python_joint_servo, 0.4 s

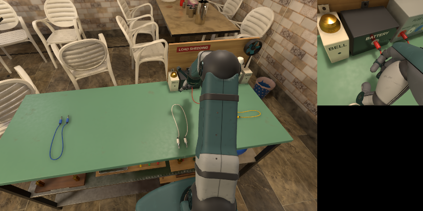R joints 20 43 91 20 48, 671 -182 95, 15 42 -89, 50 -81 -30, 15, tips 18 26 107, 17 68 107, 7 44 74. Torso joints 600. Base. Head -15 49. Camera 15 153 769, 64 -17 -75, -26 -97 0
arm.servo_j([0.344, 0.748, 1.580, 0.348, 0.844])
arm.gripper.move(0.015)
arm.move_thumb(0.018, 0.026, 0.107)
arm.move_index(0.017, 0.068, 0.107)
arm.move_middle(0.007, 0.044, 0.074)
torso.move(0.600)
base.move(0.000, 0.000, 0.000)
head.move(-0.263, 0.848)

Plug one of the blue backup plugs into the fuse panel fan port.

arm.servo_j([0.147, 0.701, 1.676, 0.236, 0.524])
arm.move_thumb(0.017, 0.025, 0.106)
arm.move_middle(0.006, 0.043, 0.074)
